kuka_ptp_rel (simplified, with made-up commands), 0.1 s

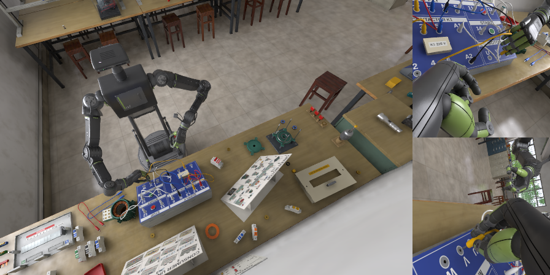R joints 52 27 -38 62 103 -91 -122, 539 -122 884, 29 51 -81, -68 71 20, 0, tips 13 43 123, 24 57 127, 4 50 125, -13 47 122, -28 49 109. L joints 25 61 -38 123 82 -40 42, 389 105 931, -23 -74 -63, -96 27 3, 12, tips 17 -28 106, 17 -66 108, 6 -43 74, -10 -40 66, -21 -39 59. Torso joints 410. Base. Camera 1064 92 2018, -47 19 -86, 44 89 -4

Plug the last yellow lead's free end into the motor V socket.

R: PTP_REL {A1 0.43, A2 -0.43, A3 -0.10, A4 -1.35, A5 0.13, A6 -0.59, A7 -0.35}
L: GRIP(12.3)
